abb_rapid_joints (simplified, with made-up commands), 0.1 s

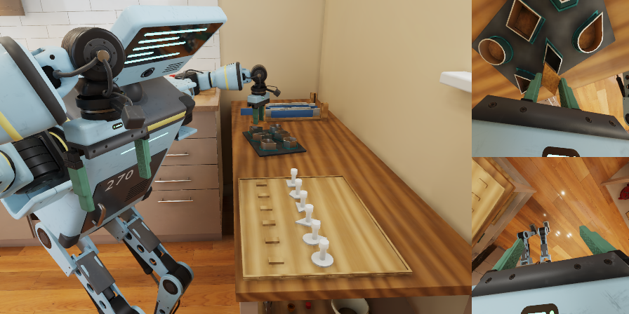R joints 159 57 -87 118 125 -109 68, 378 -261 296, 0 0 -100, 0 -100 0, 110. L joints 119 127 -80 99 -87 97 -34, 163 704 109, -1 1 -100, -12 -99 -1, 34. Torso joints 311. Base. Camera 784 -570 549, -46 79 -40, 87 50 -2
T_ROB_R: MoveAbsJ [159.4,56.9,-86.6,117.7,124.5,-109.1,67.5], v10, fine, tool0;
T_ROB_R: g_MoveTo 110.0;
T_ROB_L: MoveAbsJ [119.5,126.6,-80.1,99.3,-87.3,96.5,-34.0], v10, fine, tool0;
T_ROB_L: g_MoveTo 34.1;
Set_torso [310.7];
Set_base [0.0,0.0,0.0];

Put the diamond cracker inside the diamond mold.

T_ROB_R: MoveAbsJ [159.4,56.9,-86.6,117.7,124.6,-109.2,67.5], v10, fine, tool0;
T_ROB_L: MoveAbsJ [119.1,126.7,-80.5,99.3,-87.3,95.7,-34.1], v30, fine, tool0;
T_ROB_L: g_MoveTo 32.9;
Set_base [0.2,-0.1,0.0];
